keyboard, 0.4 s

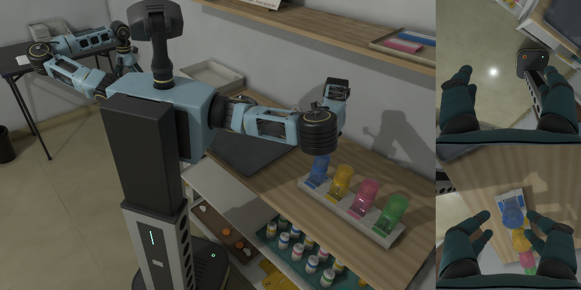R 380 672 859, 0 100 0, 93 0 37, 57, tips 19 -36 131, 19 37 131, -19 36 131, -19 -36 131. L -392 604 1218, 0 100 0, 94 0 -34, 112, tips 19 66 131, 19 -66 131, -19 -66 131, -19 66 131. Base. Camera 893, 0 62 78, 100 0 0

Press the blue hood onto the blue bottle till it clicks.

R> a47 r4 w34
